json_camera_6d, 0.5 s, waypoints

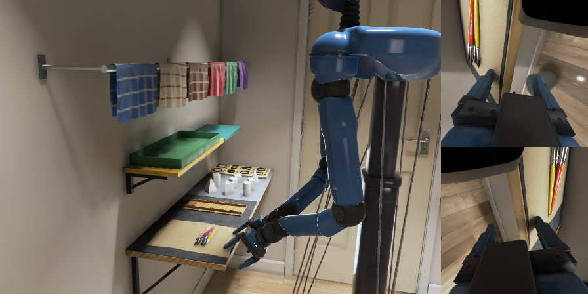R 92 387 1625, -75 56 34, -60 -80 0, 85. L 54 415 1499, -75 57 34, 60 80 0, 86. Base. Camera 1468, 2 -98 -22
{"right": {"position": [0.092, 0.387, 1.625], "rotation": [-0.268, 0.205, -0.941, -0.600, -0.800, -0.003], "gripper": 0.085}, "left": {"position": [0.054, 0.415, 1.499], "rotation": [0.265, -0.206, 0.942, 0.602, 0.798, 0.005], "gripper": 0.086}, "base": [0.000, 0.000, 0.000]}

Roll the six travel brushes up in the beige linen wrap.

{"right": {"position": [0.109, 0.390, 1.621], "rotation": [-0.268, 0.205, -0.941, -0.604, -0.797, -0.001], "gripper": 0.085}, "left": {"position": [0.071, 0.417, 1.495], "rotation": [0.266, -0.205, 0.942, 0.607, 0.795, 0.002], "gripper": 0.085}, "base": [0.000, 0.000, 0.000]}
